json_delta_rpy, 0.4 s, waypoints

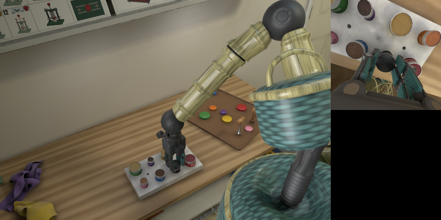R 500 127 78, 0 0 -100, 25 -97 0, 42. Camera -194 346 949, 75 -21 -63, -32 -94 -7

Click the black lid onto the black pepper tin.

{"arm": {"position": {"x": 0.5, "y": -0.2, "z": -15.4}, "rotation": {"roll": 0.0, "pitch": -0.1, "yaw": 0.0}, "grip": 0.29}}
